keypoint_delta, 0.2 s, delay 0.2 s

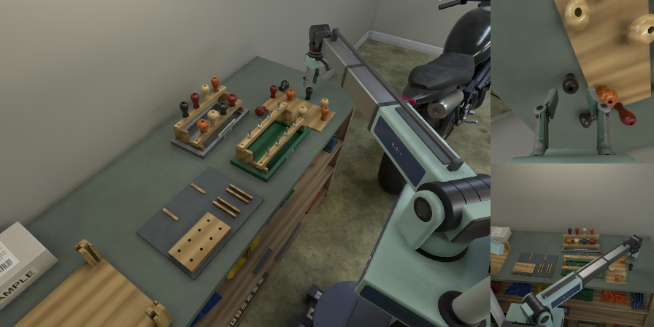R 300 779 1226, -2 100 -3, -83 -3 -55, 50. Base. Camera 1732, -1 74 68, 100 1 0

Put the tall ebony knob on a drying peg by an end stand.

R499507498502498508504502506 B500500500
